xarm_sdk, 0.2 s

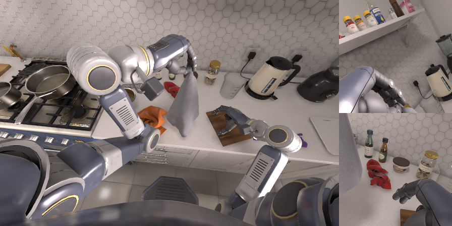R 395 -179 591, 10 46 -88, 98 11 17, 81, tips 15 -1 125, 23 94 126, 6 96 126, -10 40 66, -21 39 60. L 404 -20 860, 36 -50 -79, -65 48 -59, 0, tips 15 -45 122, 24 -53 125, 6 -53 124, -10 -43 56, -22 -42 51. Base. Head 6 57. Camera 102 6 1095, 54 5 -84, 10 -100 0
right.set_servo_cartesian([395.5, -179.2, 590.8, 169.4, -26.2, 101.3])
right.set_gripper_position(717)
right.move_thumb(15.3, -1.1, 124.6)
right.move_index(23.4, 93.9, 126.4)
right.move_middle(6.0, 95.8, 125.7)
right.move_ring(-9.7, 40.4, 66.0)
right.move_little(-21.4, 39.2, 59.8)
left.set_servo_cartesian([404.0, -19.7, 859.7, -143.0, -8.8, -133.0])
left.set_gripper_position(0)
left.move_thumb(15.0, -45.0, 122.3)
left.move_index(24.4, -52.6, 124.6)
left.move_middle(5.7, -53.3, 123.9)
left.move_ring(-9.7, -43.0, 55.8)
left.move_little(-21.8, -42.1, 50.5)
base.move(0.0, 0.0, 0.0)
head.move(5.6, 57.3)

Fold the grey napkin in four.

right.set_servo_cartesian([397.4, -177.7, 592.4, 169.1, -34.3, 101.0])
right.set_gripper_position(694)
right.move_thumb(15.3, 1.9, 124.6)
right.move_index(23.4, 96.9, 125.4)
right.move_middle(6.0, 92.8, 125.7)
right.move_ring(-10.7, 40.4, 65.9)
right.move_little(-20.4, 39.2, 59.8)
left.set_servo_cartesian([399.6, -18.2, 860.2, -142.8, -7.7, -138.5])
left.move_thumb(17.2, -60.3, 115.4)
left.move_index(21.9, -44.3, 120.9)
left.move_middle(5.4, -46.4, 120.5)
left.move_ring(-9.8, -43.2, 55.7)
left.move_little(-21.5, -42.1, 50.4)
